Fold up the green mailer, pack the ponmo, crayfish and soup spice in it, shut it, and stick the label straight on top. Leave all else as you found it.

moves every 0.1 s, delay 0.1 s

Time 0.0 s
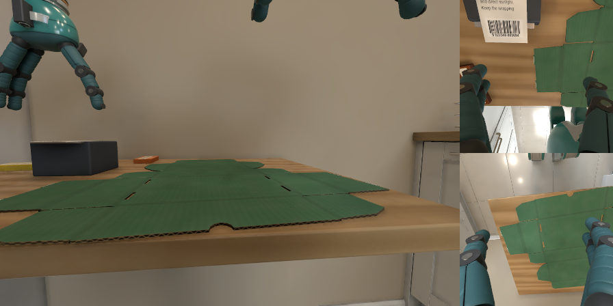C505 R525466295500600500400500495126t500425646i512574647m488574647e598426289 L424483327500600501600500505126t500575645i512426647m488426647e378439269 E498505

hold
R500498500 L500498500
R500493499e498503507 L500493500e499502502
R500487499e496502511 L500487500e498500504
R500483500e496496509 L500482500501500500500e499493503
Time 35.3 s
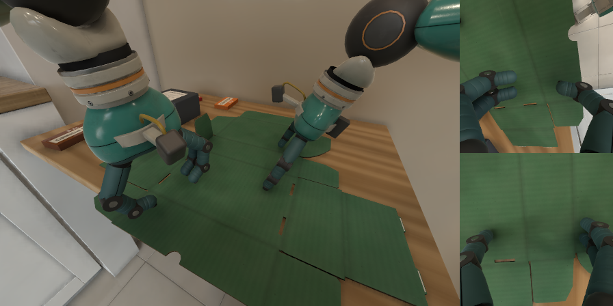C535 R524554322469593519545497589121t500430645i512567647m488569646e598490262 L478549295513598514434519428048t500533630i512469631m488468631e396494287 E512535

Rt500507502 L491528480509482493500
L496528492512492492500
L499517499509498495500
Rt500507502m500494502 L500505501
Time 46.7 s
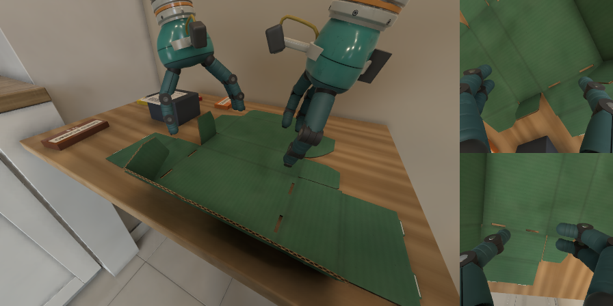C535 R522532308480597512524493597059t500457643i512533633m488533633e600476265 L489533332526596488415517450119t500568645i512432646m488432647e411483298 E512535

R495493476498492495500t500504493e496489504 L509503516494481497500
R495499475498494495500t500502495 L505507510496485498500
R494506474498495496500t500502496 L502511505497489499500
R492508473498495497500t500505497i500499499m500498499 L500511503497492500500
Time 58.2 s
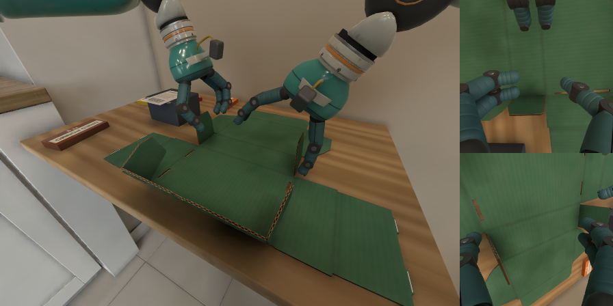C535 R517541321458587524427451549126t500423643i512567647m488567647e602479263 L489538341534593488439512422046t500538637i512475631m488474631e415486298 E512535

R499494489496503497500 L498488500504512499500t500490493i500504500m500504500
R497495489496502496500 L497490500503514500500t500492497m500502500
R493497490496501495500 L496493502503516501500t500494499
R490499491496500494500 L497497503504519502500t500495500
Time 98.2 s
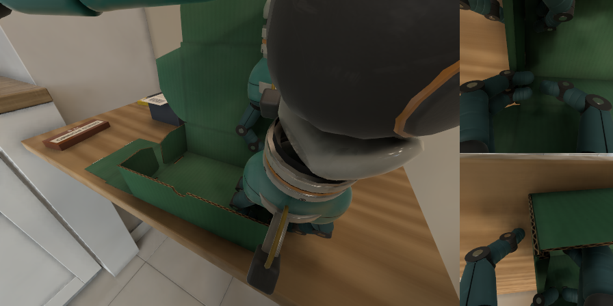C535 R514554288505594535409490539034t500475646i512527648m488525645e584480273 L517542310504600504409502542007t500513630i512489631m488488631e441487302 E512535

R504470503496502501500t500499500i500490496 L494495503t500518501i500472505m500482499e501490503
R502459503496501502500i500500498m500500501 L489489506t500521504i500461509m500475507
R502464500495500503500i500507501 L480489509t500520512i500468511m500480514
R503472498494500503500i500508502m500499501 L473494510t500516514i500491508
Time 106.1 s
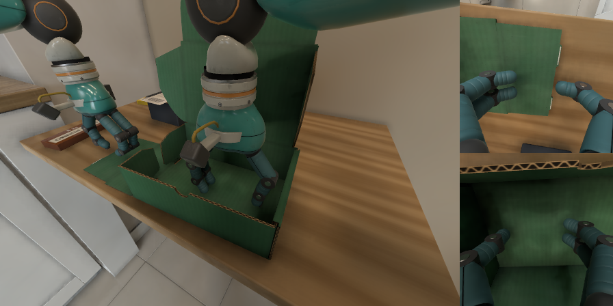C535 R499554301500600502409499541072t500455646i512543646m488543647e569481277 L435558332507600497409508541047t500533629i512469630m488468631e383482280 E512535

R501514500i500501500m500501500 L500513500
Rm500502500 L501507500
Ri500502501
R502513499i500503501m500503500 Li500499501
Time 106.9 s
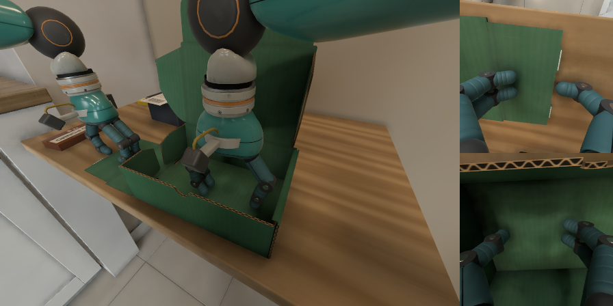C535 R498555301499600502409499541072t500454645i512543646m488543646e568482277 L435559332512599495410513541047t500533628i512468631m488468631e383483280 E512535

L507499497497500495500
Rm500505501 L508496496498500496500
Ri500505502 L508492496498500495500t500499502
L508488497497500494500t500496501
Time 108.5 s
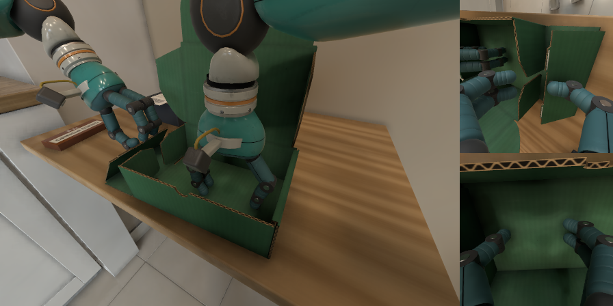C535 R499555301499600502409498541073t500455645i512544647m488546647e569482277 L460546321553581476426558533038t500523629i512468631m488468631e382487278 E512535

Rt500500501 L513518496502500504500t500509503
L507511498502500504500t500508502
Rm500501500 Lt500507502
Lt500506501
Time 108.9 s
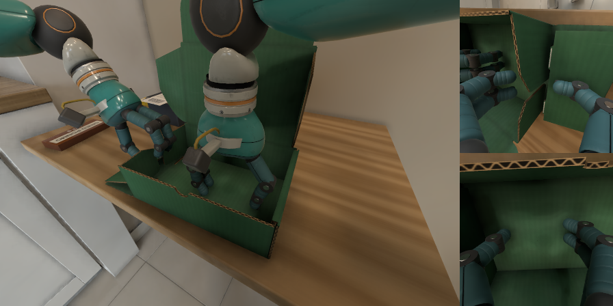C535 R499555301499600502409498541073t500455646i512544647m488546647e569482277 L464550319549584478423554535046t500531631i512468631m488468631e384489279 E512535

Ri500509501m500501499
Rm500500499 Lt500504500
Rt500499500i500510501 L498500502t500498499i500504500m500504500
Rm500499500 L491490506499500498500t500495499i500505500m500505500
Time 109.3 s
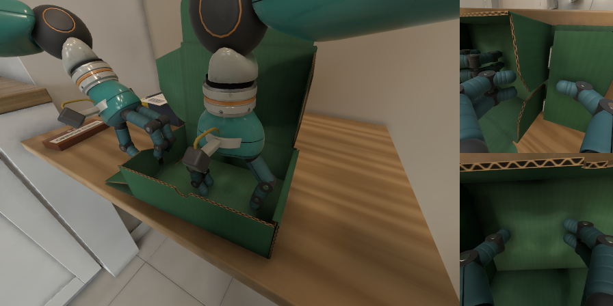C535 R499555301499600502409499541073t500455646i512543647m488546646e569482277 L463550319549584478423554535049t500534631i512468631m488468631e384489279 E512535

Rm500499501 L482480510t500495499i500505500m500505500
L477484512502500504500t500497499i500505500m500505500
Ri500511501m500499500 L476494512505500511500t500494499i500505500m500505500
Rm500499500 L478503511506500515500i500505500m500505500e499484504
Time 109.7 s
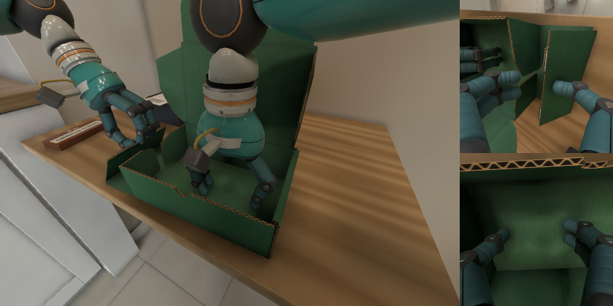C535 R498555301499600502409498541073t500455645i512543646m488545647e569482277 L454544323544588481420548536036t500528630i512475631m488475631e381483278 E512535

Ri500512501 L479508511507500516500i500505500m500505500
Rm500498500 L479513511507500516500t500497500i500505500m500505500
L480514510507500515500i500505500m500505500
L489509507504500509500t500497500i500505500m500505500
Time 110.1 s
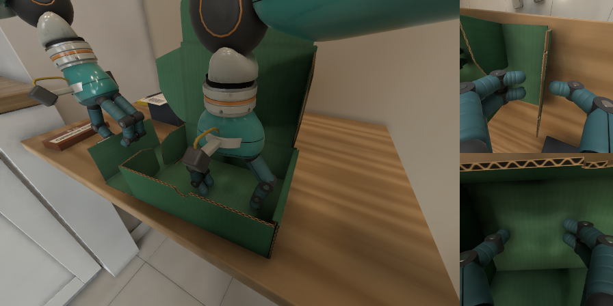C535 R498555301499600502409498541073t500455645i512543646m488545647e569482277 L445548327524596489412527539026t500524630i512480631m488480631e381479280 E512535

Ri500513500 L496504503501500503500t500496500i500505500m500505500
Lt500496500i500505500m500505500
Lt500496500i500505500m500505500
L500501501500500500500t500496500i500505500m500505500
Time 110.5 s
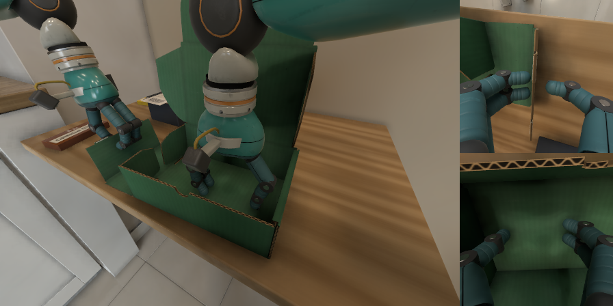C535 R499555301499600502409499541072t500455645i512543646m488545646e569482277 L443549328519598491411521540017t500520630i512486631m488486631e382479280 E512535

Ri500513501 Lt500496500i500505500m500505500
Lt500495500i500505500m500505500
Ri500514501 Lt500495500i500505500m500505500
Lt500495500i500505500m500505500
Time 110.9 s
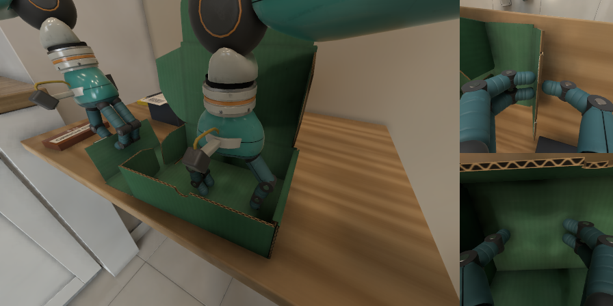C535 R498555301499600502409499541072t500455645i512543646m488545646e569482277 L443549328519598492411521540006t500515630i512491631m488492631e381479280 E512535

Lt500495500
Lt500500499i500501499m500501499
Ri500515501 Lt500495496i500504497m500504497
Rm500498501 Lt500490492i500508494m500509494
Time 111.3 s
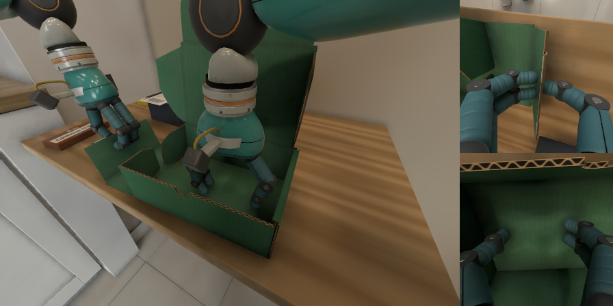C535 R498555301499600502409499541072t500455645i512543646m488545646e569482277 L443549328519598492411521540000t500512630i512494631m488494631e381479280 E512535

Lt500486491i500511493m500511493
L500502502
Rt500499501i500515501 Li500511494m500512493
Li500512493
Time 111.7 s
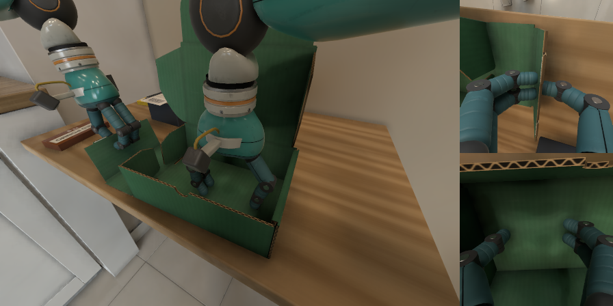C535 R498555301499600502409498541072t500455645i512544647m488545647e569482277 L443549328519598491411521540000t500510629i512495630m488495630e382479280 E512535

hold
hold
Ri500515500 L505490499503500507500
L513479496506500513500
Rt500498500m500498500 L517476494507500515500
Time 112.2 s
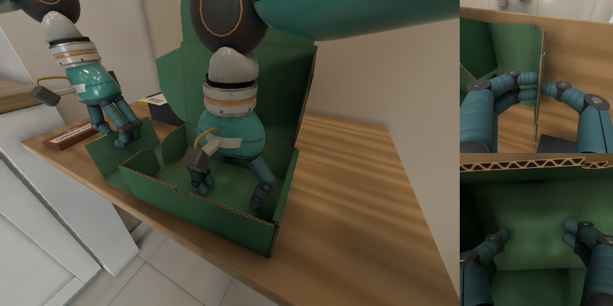C535 R499555301499600502409498541073t500455646i512544647m488544647e569482277 L446545327510599496409511541000t500510629i512495630m488495630e383477282 E512535

Ri500515500 L520478492506500515500
L523481491506500514500
L525484490506500513500
Rm500498500 L526487490505500512500
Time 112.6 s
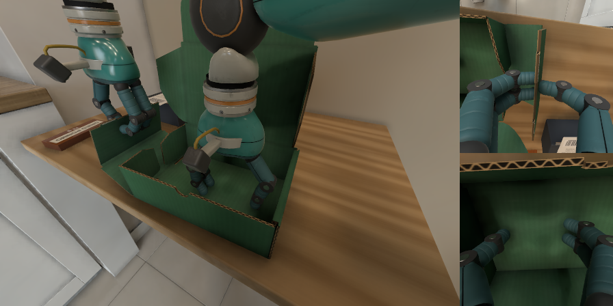C535 R499555301499600502409498541073t500454645i512545647m488544647e569482277 L453537324491599505409490541000t500510629i512495631m488495631e390475288 E512535

L523491491503500509500
L506500499497500496500
L487509507491500481500
L476516513487500473500
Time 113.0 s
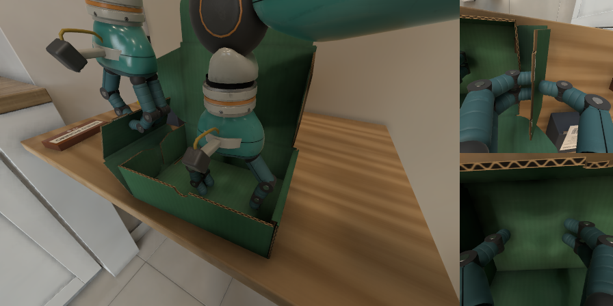C535 R498555301499600502409498541073t500455645i512545647m488544647e569482277 L458534322488599505410487541000t500511629i512495631m488495631e397474293 E512535

L475519513487500472500
L485513509492500482500
Rt500499501 L496506504497500492500
L501502501
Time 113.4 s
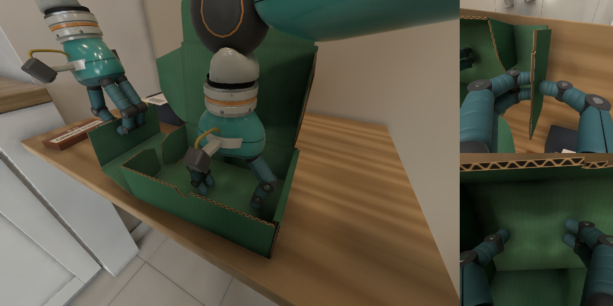C535 R499555301499600502409498541073t500455645i512545646m488544647e569482277 L450539325518598492411520540000t500511629i512495631m488495631e383476282 E512535

Lt500487492i500512491m500513490
Rm500499500 L502502501499500499500
Lt500504504i500492506m500492506
Lt500523510i500488504m500488504
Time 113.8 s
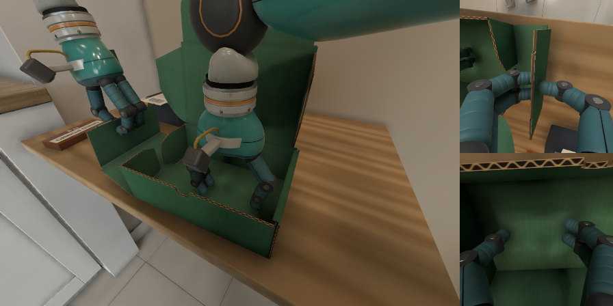C535 R499555301499600502409499541073t500455646i512545646m488544647e569482277 L450539325518598492411520540000t500511629i512494632m488494632e383476282 E512535

Li500486507m500486507
Rt500498501i500514501 Lt500521507i500485506m500485506
Lt500517502i500485505m500485505
Ri500513501 Lt500501501i500484504m500484504
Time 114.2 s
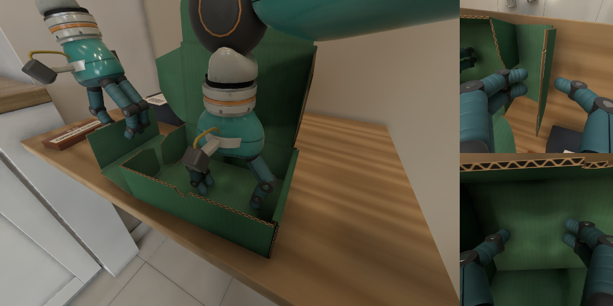C535 R498555301499600502409499541073t500455646i512545647m488544647e569482277 L451539325519598492411521540039t500535639i512479639m488479640e383477282 E512535

Lt500491500i500484503m500484503
Rt500498500m500501500 Lt500487501i500484502m500483502
Ri500513500 Lt500496505i500483501m500483501
Li500483500m500483500
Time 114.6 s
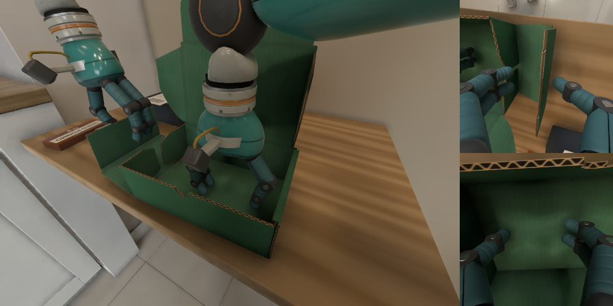C535 R498555301499600502409499541073t500455646i512545647m488544647e569482277 L451539325519598492411521540053t500529641i512460643m488459643e383477282 E512535

Li500487500m500487500
Lt500500501i500490500m500490500
Li500493500m500493500
L498501501499500499500i500494501m500494501
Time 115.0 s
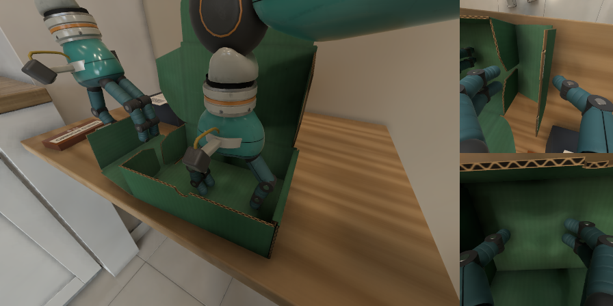C535 R499555301499600502409499541073t500455645i512545646m488544647e569482277 L451539325519598492411521540071t500531645i512443644m488442644e383477282 E512535

Ri500512500 L493501499495500491500i500495501m500494501
Rt500497500 L487502496491500482500i500495501m500495501e483500483
L484502496490500478500i500494500m500494500
Rt500497501i500511501 L485505497490500478500i500494500m500494500
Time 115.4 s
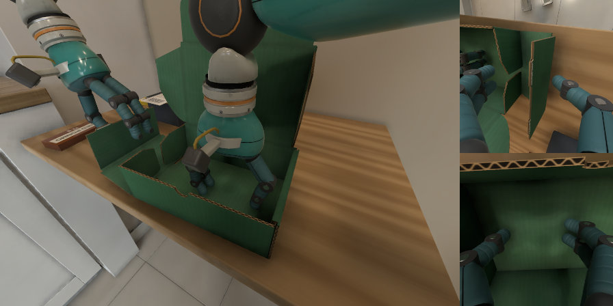C535 R499555301499600502409498541073t500455645i512545646m488544646e569482277 L446539323540590482418544537078t500531645i512436645m488435645e377477276 E512535

L490517499491499479500i500494499m500494499
L496528500492499482500i500494499m500494499
Rm500502500 L507526497495500489500i500494499m500494499
L517516493i500495500m500495499
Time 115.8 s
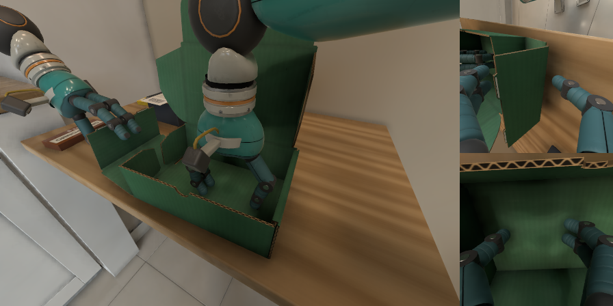C535 R498555301499600502409499541073t500454646i512545646m488544646e569482277 L444547322560575473431566530084t500531645i512429644m488429644e376485273 E512535

L518497493498500496500i500495500m500495499
L515483494496500493500t500499500i500495499m500495499
L516478494494500489500t500497499i500494498m500495499
Rm500499500 L519481492493500486500t500493497i500494498m500495499
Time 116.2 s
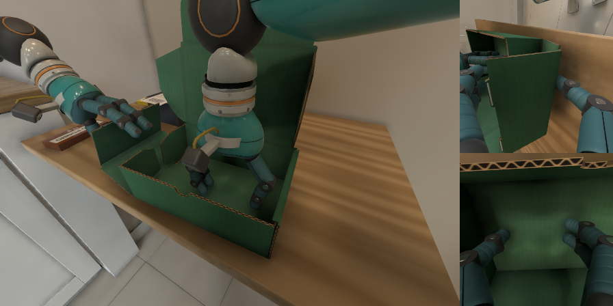C535 R498555301499600502409499541074t500454646i512545646m488545646e569482277 L452544319567568470438573528091t500531645i512423643m488422643e377489273 E512535

Rt500498500 L519489492493500484500t500493497i500495499m500495499e504513499
L517496493493500484500t500492497i500495499m500495499e505516499
L510499497495500490500t500492497i500495498m500494498
Lt500492496i500494497m500494497
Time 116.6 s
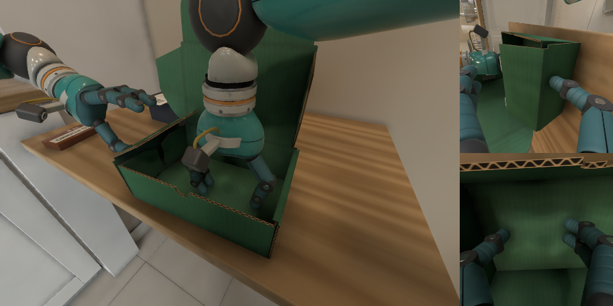C535 R498554301499600502409499541074t500454645i512545646m488545646e569482277 L460539315580548464456588519093t500526643i512415641m488415641e379493272 E512535

L501500501500500499500i500495497
Lt500496497m500497498
Lt500499499
Lt500503501
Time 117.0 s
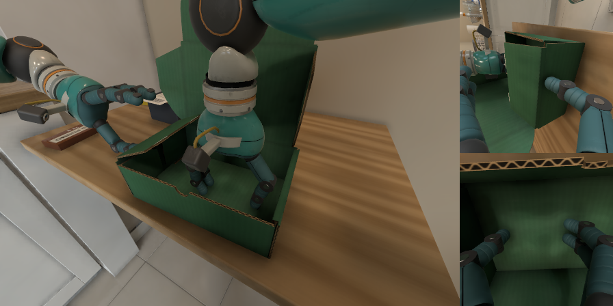C535 R498554301499600502409498541073t500454645i512545646m488545646e569482277 L460538315581547464457588519093t500520639i512410638m488410638e379494272 E512535

Ri500511502 Lt500507503i500507505m500507504
L500501501t500509504i500514507m500513507
Lt500505503i500517508m500515507
Lt500503502i500518508m500518508
Lt500498500i500518506m500518506
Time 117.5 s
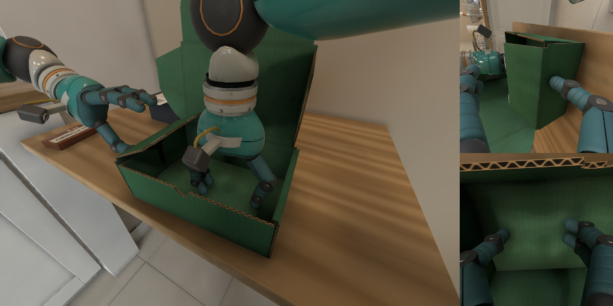C535 R498554301499600502409498541073t500454645i512544647m488544646e569482277 L460538315581547464457588519089t500528643i512422644m488420644e379494272 E512535

Lt500493498i500518505m500518505
Rt500499501i500512501 Lt500490496i500518504m500518504
Lt500490496i500519503m500518503
Li500519502m500519502
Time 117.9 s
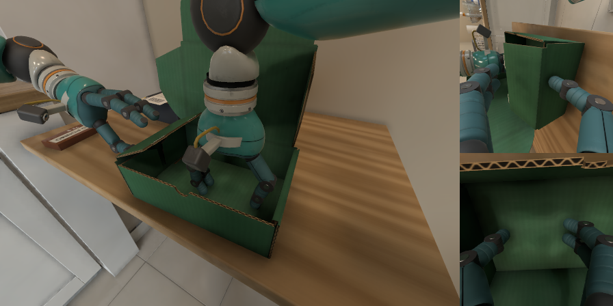C535 R498554301498600502409498541073t500454645i512544647m488544646e569482277 L460539315581547464457588519064t500524642i512443651m488442651e379494272 E512535

Lt500500502i500518501m500519501
Ri500512500 Lt500509506i500514500m500516500
Lt500513506i500510499m500512499
Lt500516504i500507498m500509498
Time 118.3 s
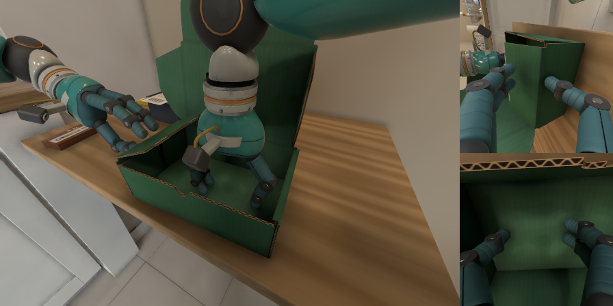C535 R498554301499600502409498541073t500455646i512545647m488544646e569482277 L460538315581547464457588519040t500522642i512464653m488464653e379494272 E512535

Lt500518503i500505498m500506498
Lt500516502i500505498m500506498
Lt500507501i500505498m500505498
Ri500511501 Lt500493499i500505497m500505497
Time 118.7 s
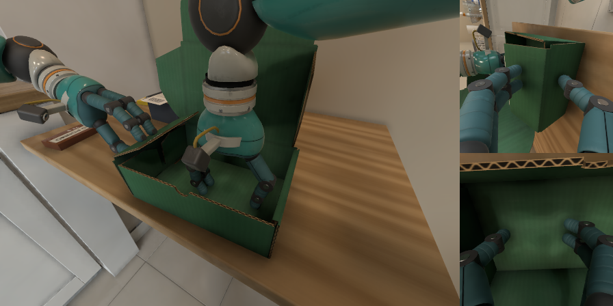C535 R498554301499600502409499541073t500455646i512545646m488544646e569482277 L460538315581547464457588519052t500542648i512472651m488473650e379494272 E512535

L500501501500500501500t500482497i500505497m500505497
L501500501501500502500t500477496i500505497
L501498501501500503500t500476495m500502499
L501498501501500503500t500478493
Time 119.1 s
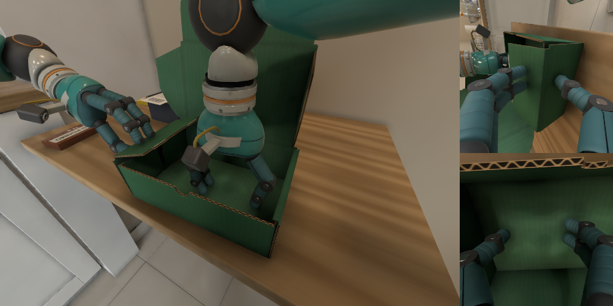C535 R498554301499600502409499541073t500455646i512545646m488544646e569482277 L460538315580549465456587520035t500531646i512479647m488479647e379494272 E512535

L501499500502500506500t500487496
Rt500498500i500510501 L502501500505500511500t500502500
L503503500508500516500t500519504
L504505499508500519500t500525506
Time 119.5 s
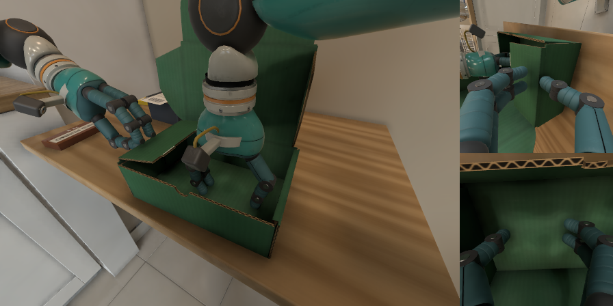C535 R498554301499600502409499541073t500454646i512545646m488544646e569482277 L461538314572561468444579525019t500516642i512480647m488480647e377488273 E512535

Rt500499500 L505505499508500520500t500526504
L505507498509500520500t500512501
L505508498509500520500t500498499m500501499
L506508498509500520500t500490499
